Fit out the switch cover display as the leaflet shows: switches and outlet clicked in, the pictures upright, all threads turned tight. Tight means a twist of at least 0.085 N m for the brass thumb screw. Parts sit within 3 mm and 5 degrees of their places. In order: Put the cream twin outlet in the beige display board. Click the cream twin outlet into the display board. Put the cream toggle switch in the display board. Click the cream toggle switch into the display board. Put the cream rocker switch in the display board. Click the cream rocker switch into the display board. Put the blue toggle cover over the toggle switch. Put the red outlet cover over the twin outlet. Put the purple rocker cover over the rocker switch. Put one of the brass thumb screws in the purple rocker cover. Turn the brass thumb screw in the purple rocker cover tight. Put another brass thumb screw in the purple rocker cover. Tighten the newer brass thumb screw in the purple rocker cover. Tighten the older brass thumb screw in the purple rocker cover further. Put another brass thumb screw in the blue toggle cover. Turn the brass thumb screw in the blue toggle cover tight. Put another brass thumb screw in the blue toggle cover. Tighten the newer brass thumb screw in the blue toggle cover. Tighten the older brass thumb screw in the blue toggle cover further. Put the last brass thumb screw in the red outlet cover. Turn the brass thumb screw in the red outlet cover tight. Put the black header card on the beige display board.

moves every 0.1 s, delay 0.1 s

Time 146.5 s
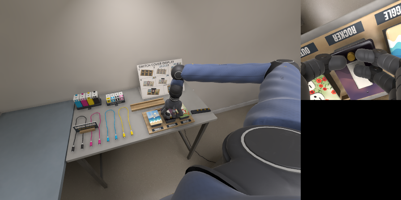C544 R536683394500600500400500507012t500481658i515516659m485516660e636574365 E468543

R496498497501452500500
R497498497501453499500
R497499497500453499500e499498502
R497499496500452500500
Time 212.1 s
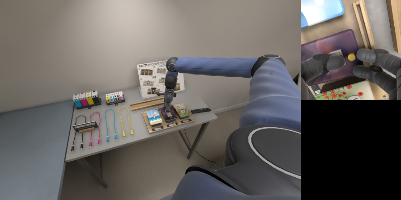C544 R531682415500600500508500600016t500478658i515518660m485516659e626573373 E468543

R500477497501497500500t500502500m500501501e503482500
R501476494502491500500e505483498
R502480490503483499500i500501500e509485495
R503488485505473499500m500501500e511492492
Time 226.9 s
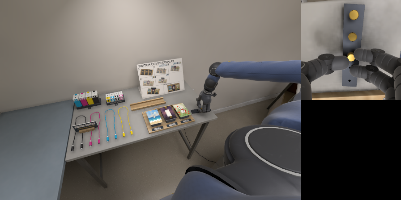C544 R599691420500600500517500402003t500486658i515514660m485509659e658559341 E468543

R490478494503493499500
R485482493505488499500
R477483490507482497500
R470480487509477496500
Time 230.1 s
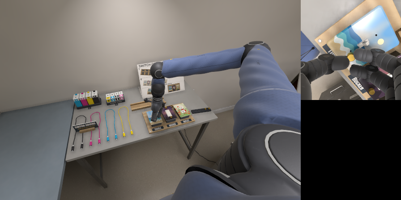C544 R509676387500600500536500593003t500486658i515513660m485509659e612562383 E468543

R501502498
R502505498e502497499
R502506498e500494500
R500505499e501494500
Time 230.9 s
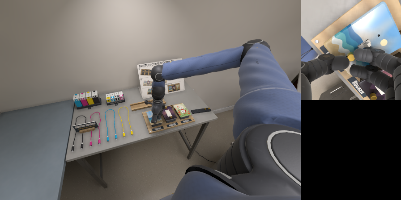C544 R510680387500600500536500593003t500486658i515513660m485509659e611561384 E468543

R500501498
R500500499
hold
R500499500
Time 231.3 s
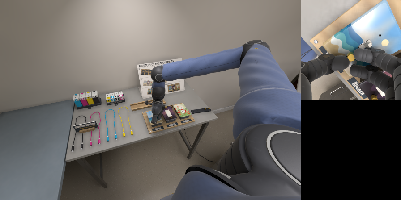C544 R510681387500600500536500593003t500486658i515513660m485509659e611562384 E468543

hold
R500499499
R500499498
R500500498
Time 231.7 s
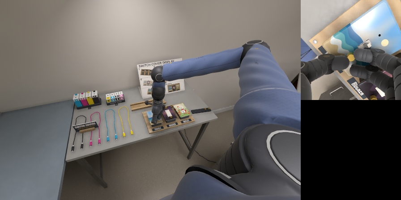C544 R510682388500600500536500593003t500486658i515513660m485509659e611562384 E468543

hold
hold
hold
R499499499t500504499i500494497m500498499
R499499499500503500500i500493497
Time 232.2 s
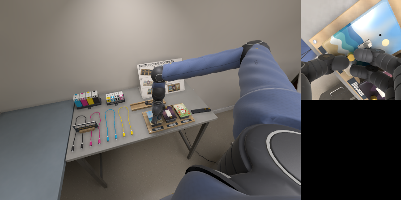C544 R510682388500600500536500593003t500486658i515513660m485509659e611562384 E468543

R499499498500519500500m500498499
R498499497500537500500t500505498
R498499496500546500500e502503499
R497499497500548500500e500503500
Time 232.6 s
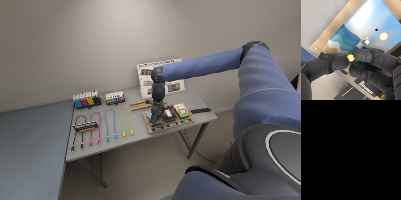C544 R510682387500600500553500585001t500486659i515513660m485507658e611563384 E468543

R497499498500547500500
R497499498500547500500
R497499499499547500500e500502500
R497499499499547500500
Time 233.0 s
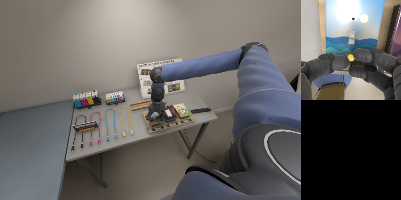C544 R509682386500600500598500522001t500486659i515513660m485507658e610564384 E468543

R497499500500547500500
R497499500500547500500e500502500
R497499501500548500500
R498499501500547500500
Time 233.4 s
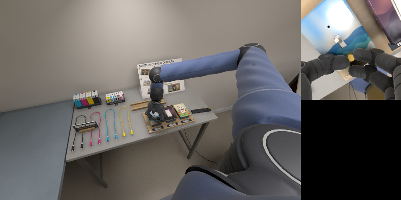C544 R507682386500600500588500453001t500486659i515513660m485507658e609565385 E468543

R499499501500538500500
R500499500500520500500
R500499499
hold
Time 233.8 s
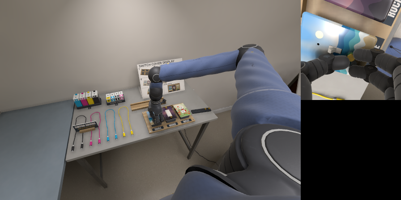C544 R506682387500600500553500415001t500486659i515513660m485507658e609566385 E468543

hold
R500498499500501500500t500502499i500497499e501494500
R500497499500499500500t500501500i500499500e500488501
R501497498500487500500t500499500i500501500m500501500e501489500
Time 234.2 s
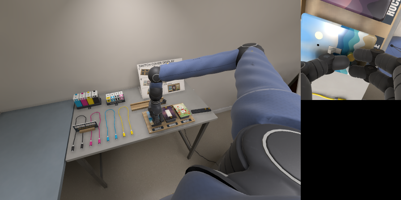C544 R506682387500600500552500414001t500486659i515513661m485507658e608565385 E468543

R501498498500473500500t500497499i500502499m500503500
R502499497500467500500t500496499i500503499m500505500
R502499497500462500500t500496499i500503499m500505500e503497499
R502498497501457500500t500497500
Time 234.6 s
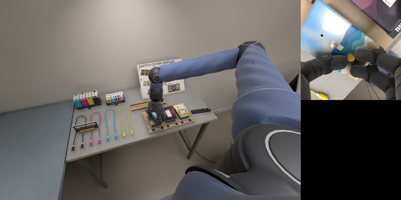C544 R507682387500600500581500441008t500483659i515516660m485510658e608563385 E468543

R502498497501454500500t500499500i500501500m500504500
R502498498500454500500m500504501e505495498
R503499498500454500500
R503498499500453500500t500501500m500503502
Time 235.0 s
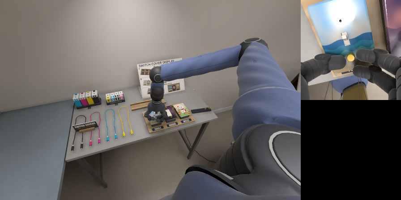C544 R508681386500600500600500505013t500481659i515518660m485515659e609560385 E468543

R503499500500453500500
R502498501501453500500e504497498
R502498501501454500500
R501498500500458500500t500505500i500495500m500495500
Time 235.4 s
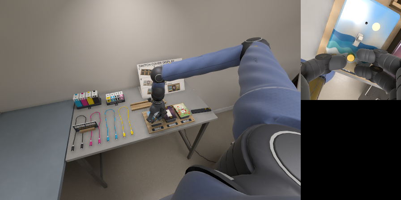C544 R509682387500600500578500562013t500482659i515518660m485517660e610559384 E468543

R501499499500475500500
Rt500505500i500495500m500495500
R500499499500499500500t500499500i500500499m500495500
Rm500495500
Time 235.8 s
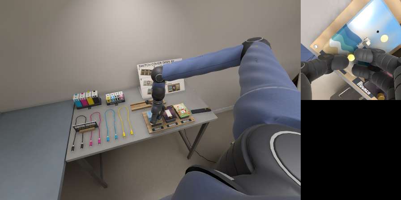C544 R510682387500600500548500588005t500485659i515514661m485512660e610559384 E468543

Rt500500499i500499499m500500499
Rt500504498i500497499m500499498
Rt500506497i500494498m500498498
R500498498501505500500t500507496i500493498m500496498
R499498498500521500500
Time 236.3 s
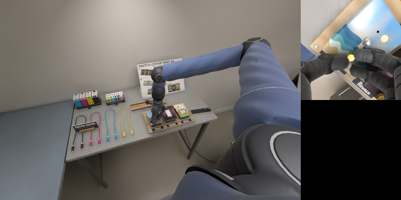C544 R510682387500600500549500587003t500486658i515514660m485509659e610559384 E468543

R498499497500537500500t500507496i500493497m500497499
R497498497500545500500
R497498497500547500500t500507497e498499501
R497498498499547500500i500493497
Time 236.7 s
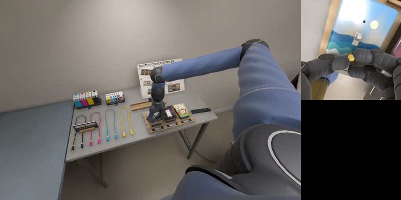C544 R509682387500600500587500549000t500486658i515513660m485505657e610561384 E468543

R496498498499547500500
R496498499500548500500e500504500
R497499500500548500500e500503500
R497499500500548500500
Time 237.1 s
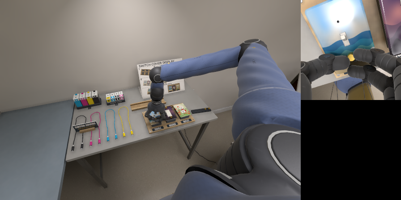C544 R508682386500600500598500480000t500487659i515513660m485505657e609561385 E468543

R497498500500548500500e500503500
R497499501500548500500
R498499501500540500500t500503498i500496498
R499498500500522500500t500500499i500499500
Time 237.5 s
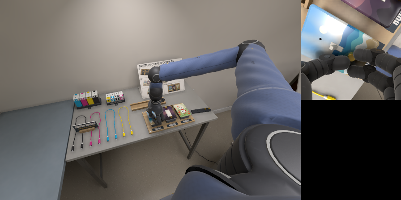C544 R506682387500600500561500421000t500487658i515513660m485505657e607562385 E468543

R500498498500498500500t500498500i500501500m500502500
R501499497500473500500t500497500i500502500m500503500e503497499
R502499497500457500500t500496500i500504500m500505500
R503498497500453500500t500496500i500504500m500505500
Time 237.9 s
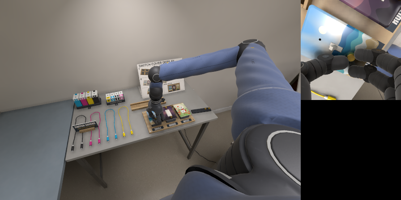C544 R507681387500600500572500431004t500484658i515515660m485507657e607561386 E468543

R503498497500453500500t500497500e506498497
R502499497501453500500t500499500i500500499m500505501
R502499498501453500500i500499500m500505502e505497498
R502499498500453500500i500499500m500505502
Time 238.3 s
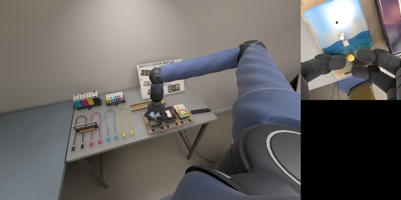C544 R508683386500600500600500495011t500481658i515518660m485512658e608562385 E468543

R502497500500454500500e505496498
R503498500500454500500m500502501
R503498500500453500500
R502499500501453500500m500501501e504497498
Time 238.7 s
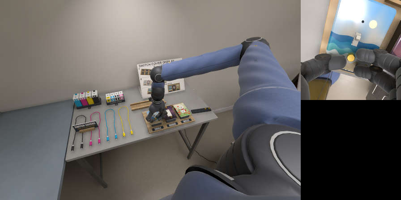C544 R509681387500600500580500560013t500481659i515517660m485516659e609559384 E468543

R501499501501464500500t500505500i500495500m500496501
R500499500500483500500
Rt500505500i500495500m500495500
Rt500499500i500499500m500495500
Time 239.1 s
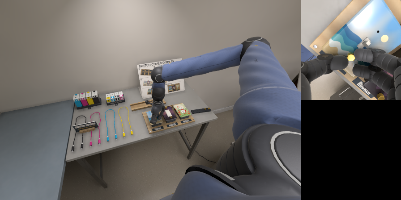C544 R510682387500600500548500588006t500485659i515514661m485513660e610559384 E468543

R500498499m500495500
Rt500500499i500498499m500500499
Rt500504498i500496498m500499498
Rt500507497i500495497m500498498
R499498498500510500500i500494497m500497498
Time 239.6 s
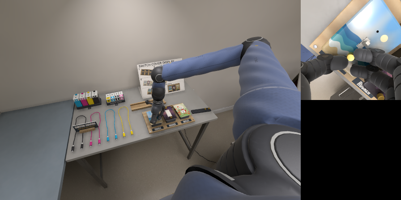C544 R510682387500600500548500588005t500484658i515514661m485510659e610559384 E468543

R498498497500529500500t500506497m500497499
R498498497500542500500t500506497i500493497m500497499
R497498497500546500500e501501500
R497498497500546500500
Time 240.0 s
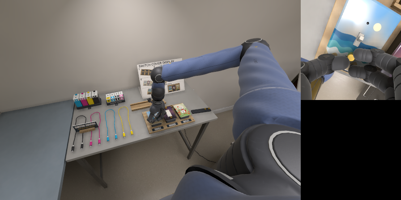C544 R509682387500600500582500557001t500486658i515513660m485506658e610560384 E468543

R497498498500547500500t500507497i500492497m500498500
R497498498500547500500
R496498499500548500500t500507496e498502501
R496499500499548500500e499500501
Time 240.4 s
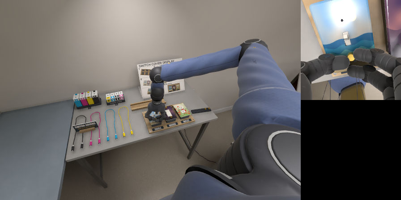C544 R508681386500600501600500491000t500486659i515513661m485504658e609561385 E468543

R497499500499548500500
R497498500500548500500
R498499501500547500500t500506497i500493497
R499499500500533500500t500502499i500497499
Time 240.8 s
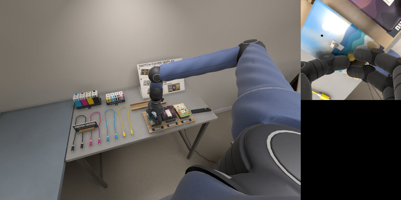C544 R507681387500600500569500427000t500487658i515513661m485504658e608561385 E468543

R499498499500514500500t500499500i500501500m500501500
R500499498500488500500t500498500i500502500m500502500e503498499
R502499497500465500500t500497500i500503500m500504500
R502498496501454500500t500496500i500504500m500505500e504497498
